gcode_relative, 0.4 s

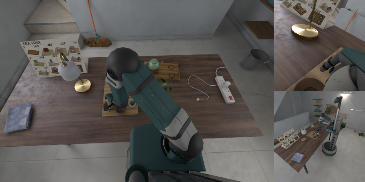R 354 389 55, -14 36 -92, 93 38 0, 61, tips 15 -5 125, 15 99 125, 6 43 74. Base. Head 0 60. Camera 7 173 848, 50 0 -87, 0 -100 0

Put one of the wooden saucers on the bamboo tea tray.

G91 G1 X-0.7 Y0.4 Z-24.0 A0.0 B0.2 C0.2 S61.0
